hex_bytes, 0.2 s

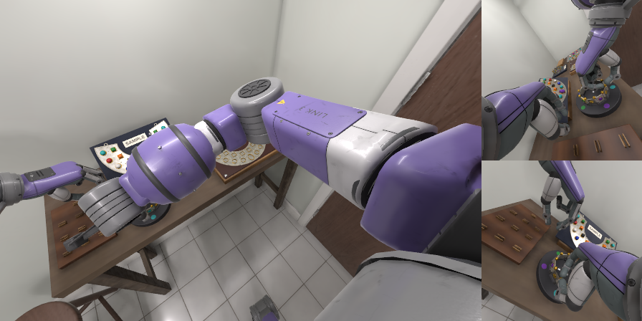R -256 472 202, 7 100 -1, -56 4 83, 0, tips 17 36 106, 19 54 108, 7 45 63, -11 43 56. L -385 436 238, 12 98 16, -60 20 -78, 15, tips 15 -32 124, 23 -62 125, 6 -62 125, -10 -40 66. Base. Head -34 52. Camera 510, 0 79 62, 100 0 0

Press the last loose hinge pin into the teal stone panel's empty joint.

7FF7FB7E4800800800F797FD7DD7FD7ED80C7FF800800800800800800800800800800800800D9C800800800800800800800800800800800800800800800800800
